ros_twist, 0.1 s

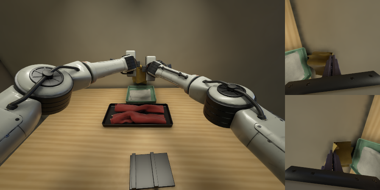R 866 -21 185, 93 15 -33, -33 0 -94, 3. L 863 57 213, 94 -2 -33, 33 0 94, 2. Base. Head 0 34. Camera 159 0 453, 82 0 -57, 0 -100 0

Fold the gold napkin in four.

right_twist: {linear: {x: 0.000, y: 0.000, z: 0.000}, angular: {x: 0.00, y: 0.00, z: 0.00}}
right_gripper: {position: 0.006}
left_twist: {linear: {x: 0.000, y: 0.000, z: 0.000}, angular: {x: 0.00, y: 0.00, z: 0.00}}
left_gripper: {position: 0.001}
cmd_vel: {linear: {x: 0.000, y: 0.000}, angular: {z: 0.00}}
head: {pan: 0.00, tilt: 0.00}
